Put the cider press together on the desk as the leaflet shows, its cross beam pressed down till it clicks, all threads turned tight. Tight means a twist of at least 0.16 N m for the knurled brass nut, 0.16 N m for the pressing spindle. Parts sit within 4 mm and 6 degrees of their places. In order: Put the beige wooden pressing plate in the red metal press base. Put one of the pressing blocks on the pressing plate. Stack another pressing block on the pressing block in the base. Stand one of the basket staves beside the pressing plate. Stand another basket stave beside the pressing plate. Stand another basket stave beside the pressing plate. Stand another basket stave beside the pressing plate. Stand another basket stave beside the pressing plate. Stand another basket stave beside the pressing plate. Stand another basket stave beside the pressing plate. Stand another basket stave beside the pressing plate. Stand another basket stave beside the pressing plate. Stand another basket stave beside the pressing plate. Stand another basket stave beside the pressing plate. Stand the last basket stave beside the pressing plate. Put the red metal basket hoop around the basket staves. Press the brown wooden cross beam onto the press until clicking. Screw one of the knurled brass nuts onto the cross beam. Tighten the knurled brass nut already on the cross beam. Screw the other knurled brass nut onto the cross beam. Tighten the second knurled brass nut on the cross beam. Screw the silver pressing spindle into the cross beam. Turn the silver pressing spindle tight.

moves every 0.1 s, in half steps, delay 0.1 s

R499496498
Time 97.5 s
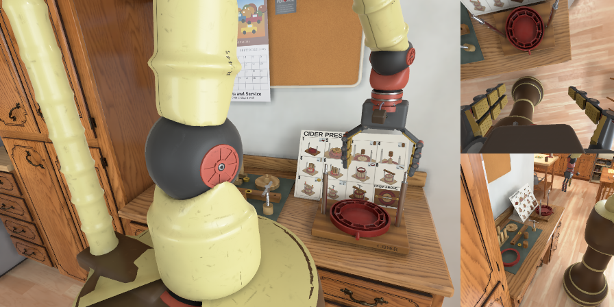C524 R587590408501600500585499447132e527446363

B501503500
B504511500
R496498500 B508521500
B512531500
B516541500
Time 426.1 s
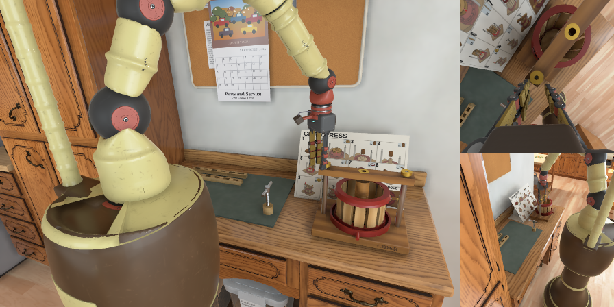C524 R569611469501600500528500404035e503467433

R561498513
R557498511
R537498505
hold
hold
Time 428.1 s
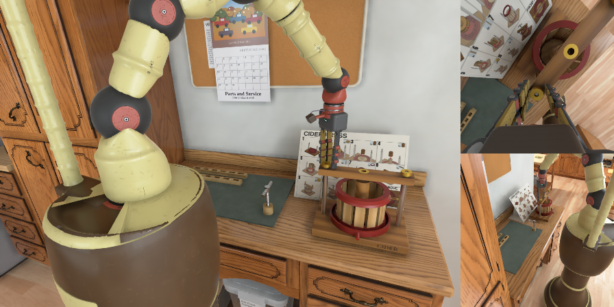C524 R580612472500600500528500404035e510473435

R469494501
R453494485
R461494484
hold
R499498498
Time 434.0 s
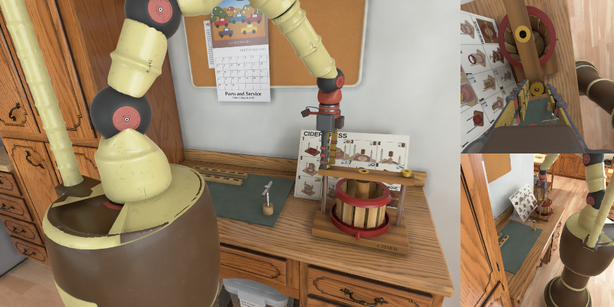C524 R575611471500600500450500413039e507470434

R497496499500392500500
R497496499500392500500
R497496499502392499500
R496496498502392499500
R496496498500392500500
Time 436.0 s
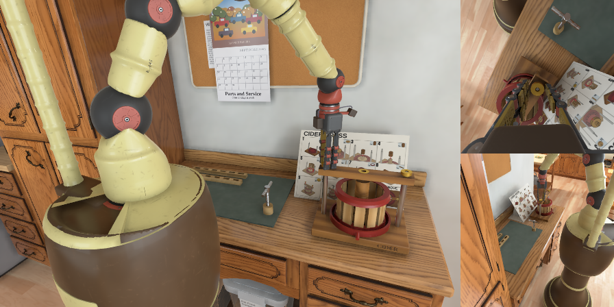C524 R575612471500600500480500598039e507471435

hold
hold
hold
R498498501
hold
hold
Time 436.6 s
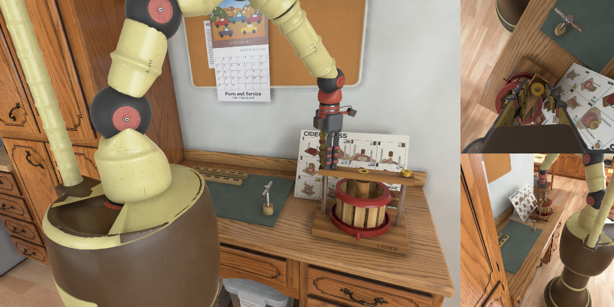C524 R575612471500600500478500598039e507471435

hold
R497496499502500499481
hold
R496496498500500500500
hold
hold
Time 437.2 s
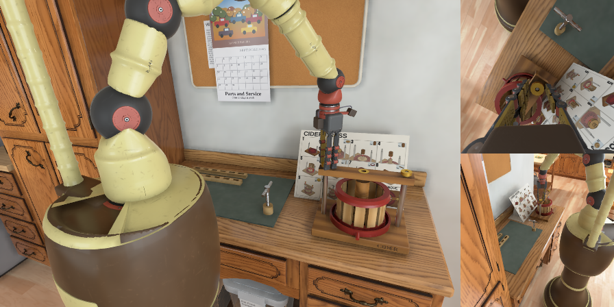C524 R575612471500600500478500598037e507471435

hold
hold
hold
R499496498500524500500
R499496498500566500500
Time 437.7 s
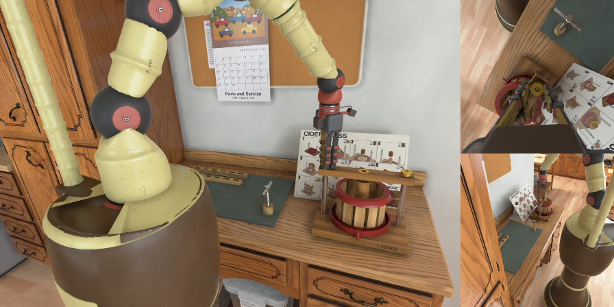C524 R575612471500600500478500598030e507471435

R499496498500598500500
R499496498500608500500
R497496499500486500500
hold
hold
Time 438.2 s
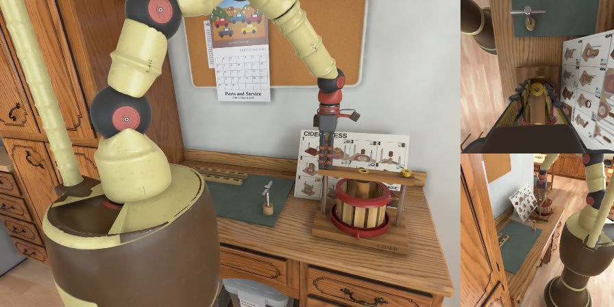C524 R575612471500600500529500596030e507471434

hold
hold
R499496498499506498500
R499496498499514498500
R499496498499520498500
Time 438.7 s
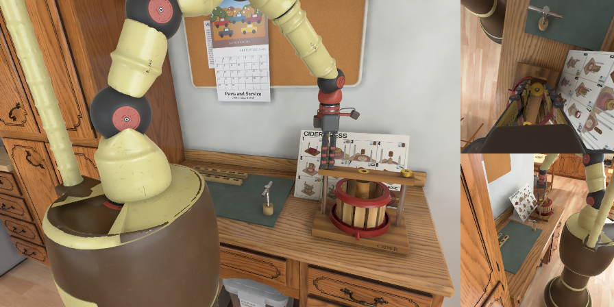C524 R575612471500600500514500599030e507471435

R499496498499522498500
R498496497499520498500
R496496498500516500500
R496496498500512500500
R496496498500510500500
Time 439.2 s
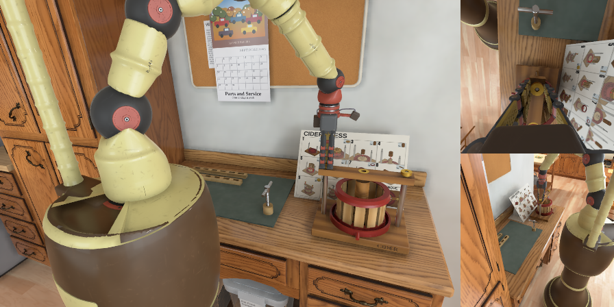C524 R575612471500600500529500596030e507471435

hold
hold
R496496498500502500512
hold
hold
hold
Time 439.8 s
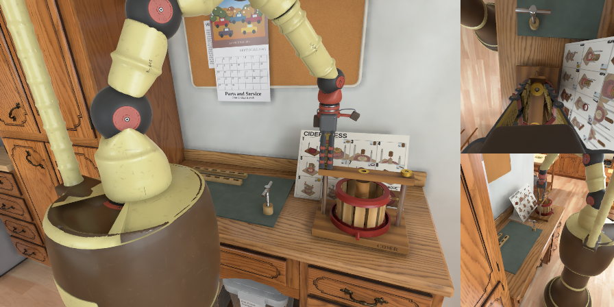C524 R575612471500600500532500595031e507471435

hold
hold
R498494501
R496482500499498498500
R489470502
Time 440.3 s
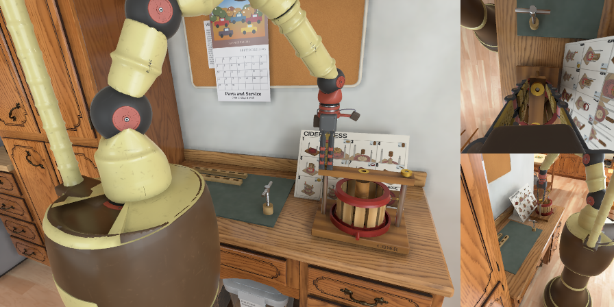C524 R575612471500600500533500595042e507471435

R477474505500504500500
R468490509500514500500
R463502512500524500500
R463508512500532500500
R462512510500536500500
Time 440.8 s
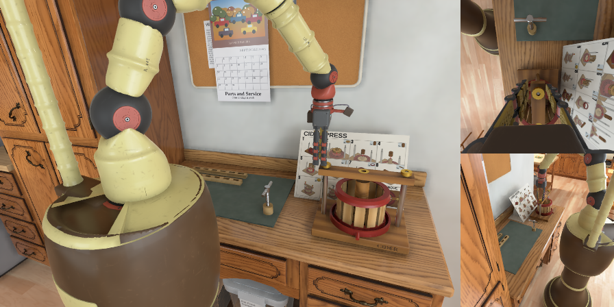C524 R569608473501600500540500591042e502467435

R462512510500538500500
R462512510500538500500
R462514510500538500500
R460514512501538502500
R463512512500538500500
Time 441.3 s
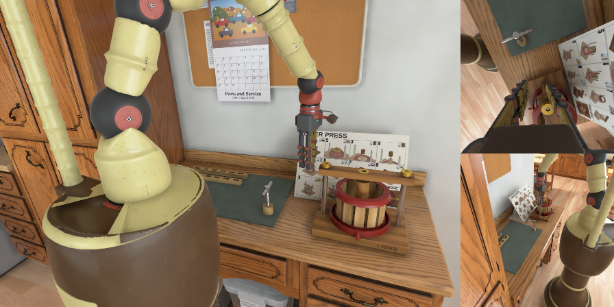C524 R560613476501600499569500572042e499466438

R464512511500538500500
R462514510500536500500
R462514510500536500500
R462514510500538500500
R460514512500538500500
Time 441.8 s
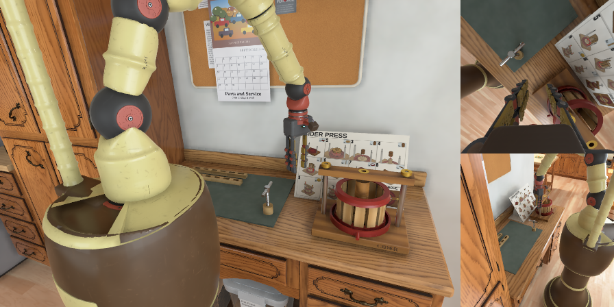C524 R551617479501600499590500545042e496467440

R460514512500538500500
R462514510502538499500
R463514509502538499500
R463512509501538502500
R463512512501536502500
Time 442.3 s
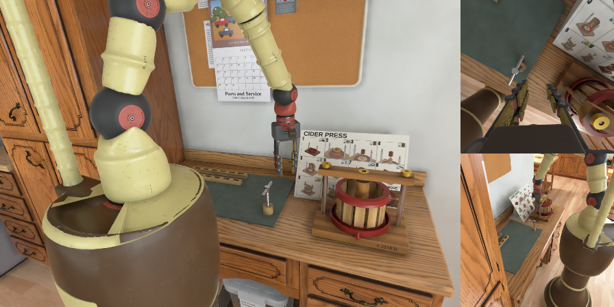C524 R541622483501600500599499510042e493467444

R463514512500536500500
R463514509500538500500
R463514509500538500500
R463514509500538500500
R466516510500536500500
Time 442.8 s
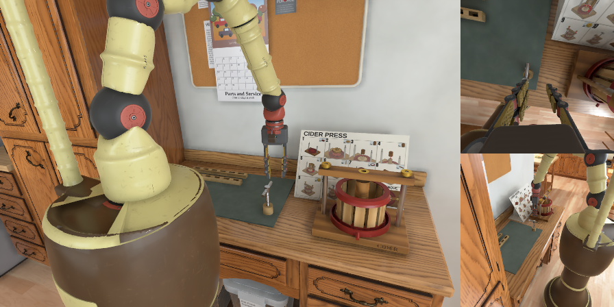C524 R532626486501600500597499476042e490469447

R469518508501534502500
R475518506501528502500
R483514504500522500500
R489514502502512499500
R491514501
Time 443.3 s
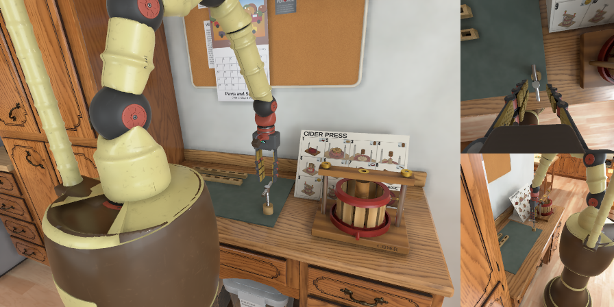C524 R525632489501600499586499450042e488471451

R494510499500500500500
R499504498
R499500498
hold
hold
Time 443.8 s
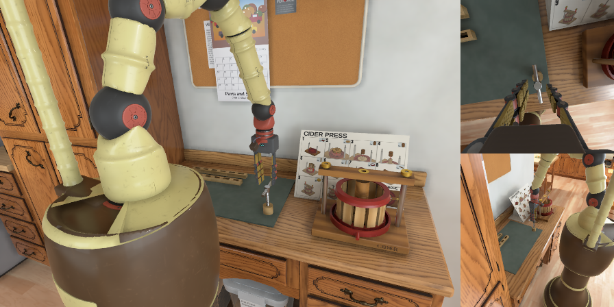C524 R524635489501600500585499448042e488473452

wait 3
R501498497
hold
R501496497
hold
hold
R498512497501502502500
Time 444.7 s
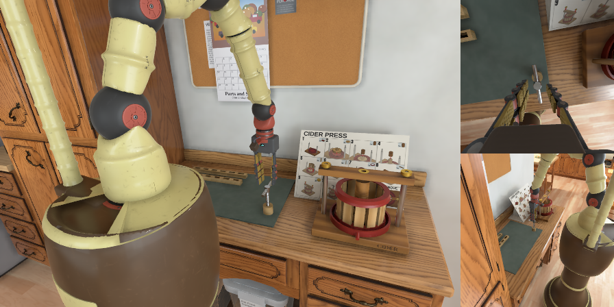C524 R524634489501600500586499448042e489473452

R500528496501504502500
R498538494500504500500
R498538497500504500500
R499530498
R499518498
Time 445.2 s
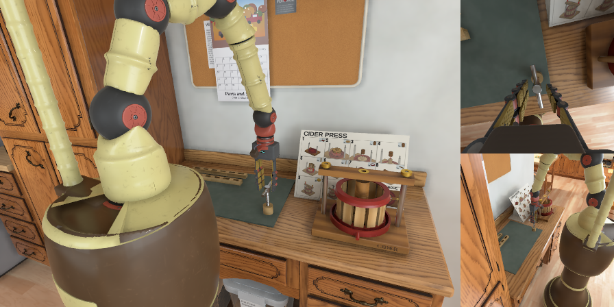C524 R524642488500600500584500446042e491479455

hold
hold
hold
R499498498500500500468
hold
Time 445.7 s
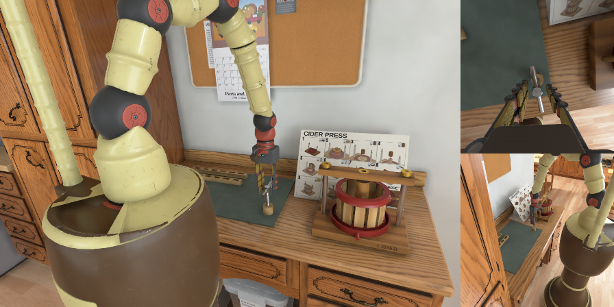C524 R524645488500600500584500445042e492481456

hold
hold
hold
hold
hold
hold
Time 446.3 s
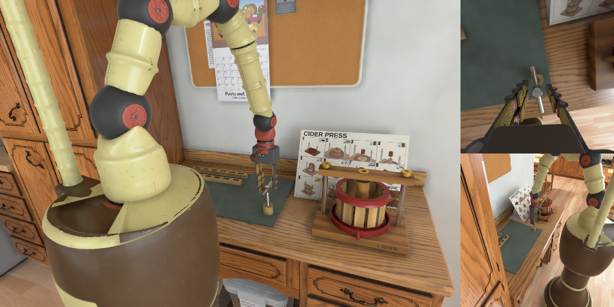C524 R524645488500600500584500445040e492481456

hold
hold
hold
hold
R499494498
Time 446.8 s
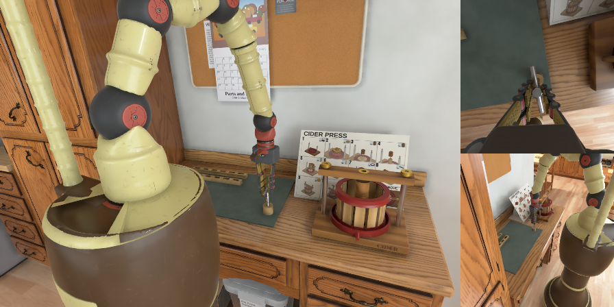C524 R524645488500600500584500445020e492481456

R499480498
R501458497
R502432496
R505416490500496500500
R517416475500484500500
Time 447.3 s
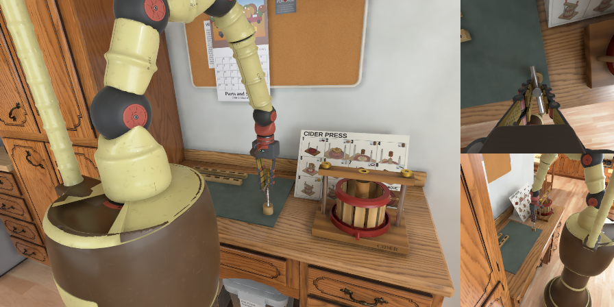C524 R524638488500600500584500445020e490475453

R530426462500472500500
R538434452500466500500
R544440446500464500500
R547446439500462500500
R548450438500462500500
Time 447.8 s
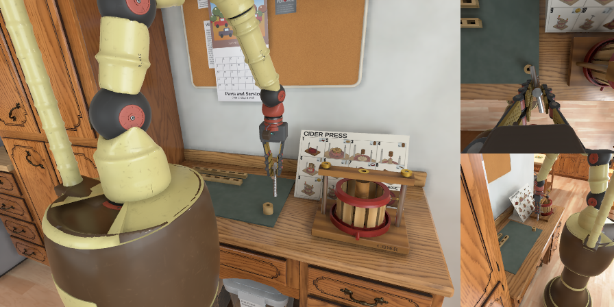C524 R532619478500600501594500467020e487462440

R549452440499462498500
R552452440499462498500
R555452445499462498500
R559452451500462500500
R564450459499462498500
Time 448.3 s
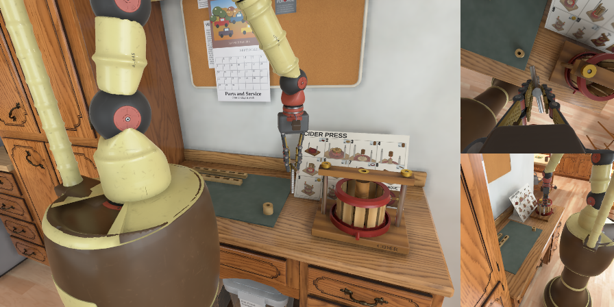C524 R546607462500600501600500501020e489456428

R567450464499462498500
R571448473499462498500
R571450481500462500500
R575450490499462498500
R576450496499464498500
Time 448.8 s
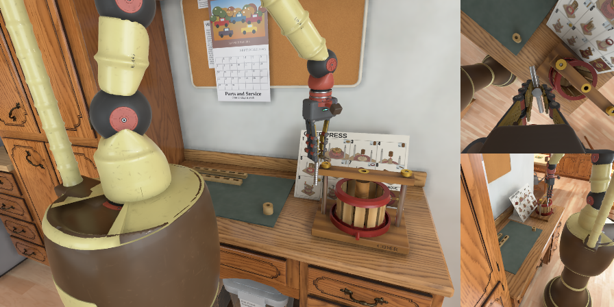C524 R564595454499600501594500535020e494454422

R577452505501464497500
R576454508502462499500
R576456511502462499500
R578458514501462497500
R575468513501464497500
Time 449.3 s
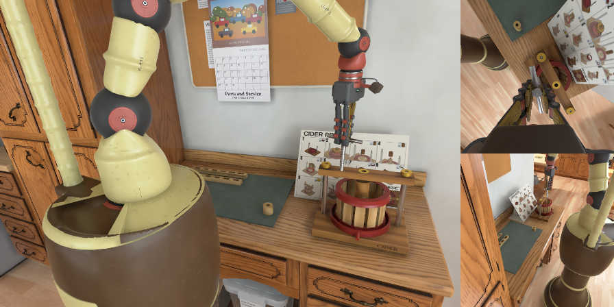C524 R585584455499600500576501565020e502458422

R571482511501468497500
R555502508501476497500
R535518506501482497500
R514522503
R501516502
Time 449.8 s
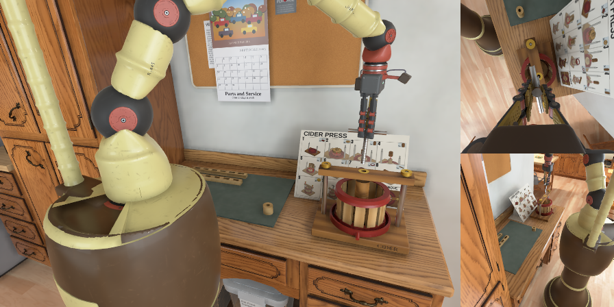C524 R602582458499600500556501583020e513467425

R494508499
R494502499
R497500499
R499500498
R497500499
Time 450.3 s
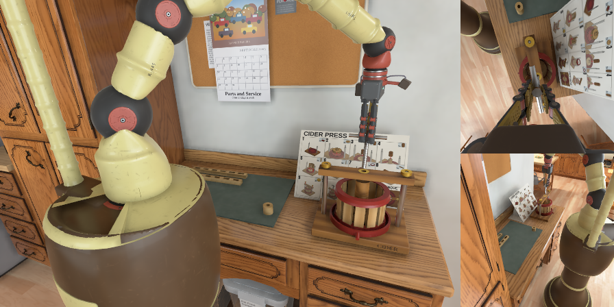C524 R603586458500600500556500583020e514469425

R497498499
hold
hold
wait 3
R494494499
R493494500
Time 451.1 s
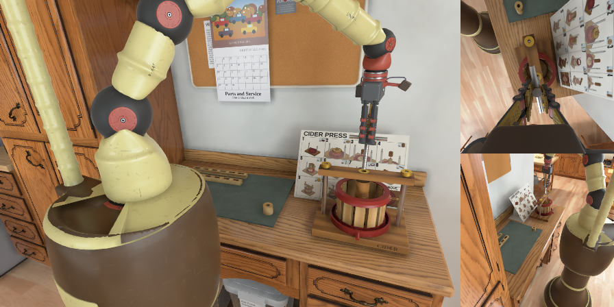C524 R603587458500600500556500583020e514469425

hold
hold
R497494499
hold
R497498499
R496500500
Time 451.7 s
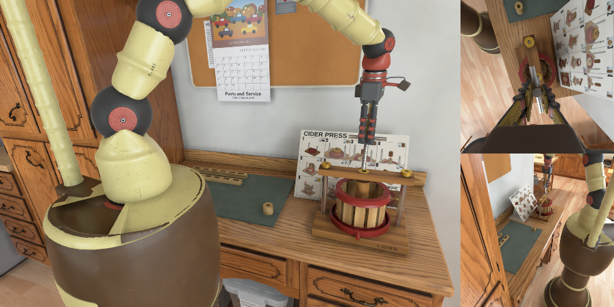C524 R603587458500600500556500583020e514469425

R494504499
R496504498
R496506498
R497506499
R496506500
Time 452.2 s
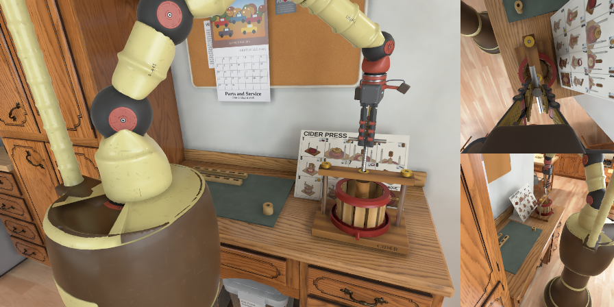C524 R602589458500600500556500583020e514470426

R496506500501500502500
R496494500500500500500
R494494499500500500500
hold
hold
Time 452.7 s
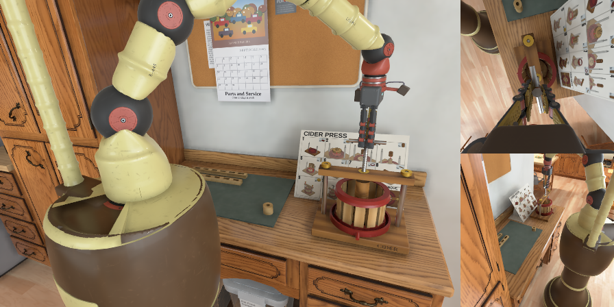C524 R603590458501600500556500583020e515471426

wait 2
R494494499501506502500
R494494499501542502500
R494494499499582503500
R494494499499602503500
R494494499499606503500
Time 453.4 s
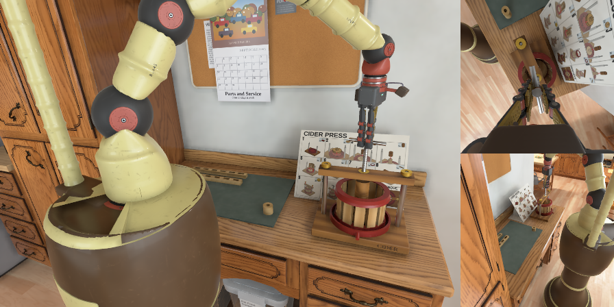C524 R603590458500600500577500563020e515471426

R493494500499606503500
R493494500499606503500
R493494500498606504500
R494494499499606506500
R494494499500606504500
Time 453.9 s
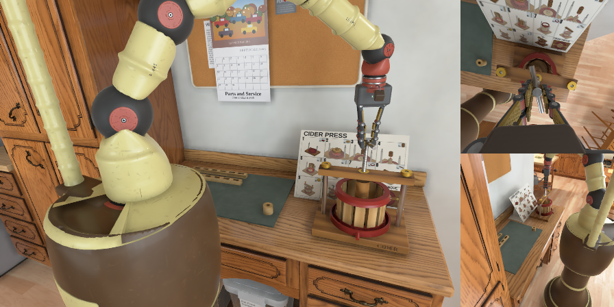C524 R603590458501600500596499473020e515470426

R494494499499606503500
R494494499499606503500
R496494500499606503500
R496494500499606503500
R496494500499606503500
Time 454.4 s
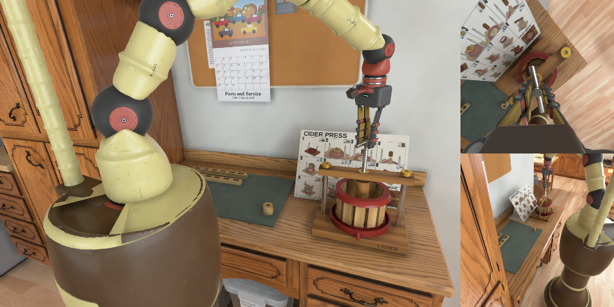C524 R603590458500600500532500405020e515471426

R496494500498606501500
R494494499498606501500
R494494499498606501500
R494494499498606501500
R494494499498606501500
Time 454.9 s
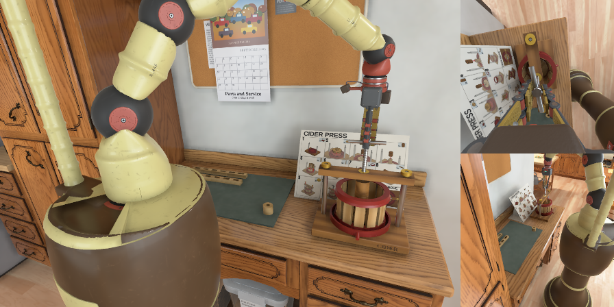C524 R603591458500600501440500420020e515471426

R494494499498606504500
R494494499498606504500
R494496499498606504500
R494496499498604504500
R494494499498604504500
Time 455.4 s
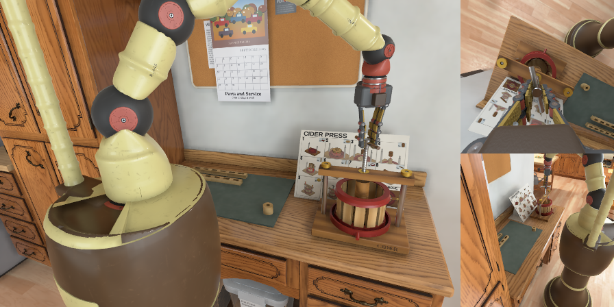C524 R603591458500600501400500504020e515471426

R494496499499606503500
R494496499499600503500
R494494499499562503500
R494494499499524503500
hold
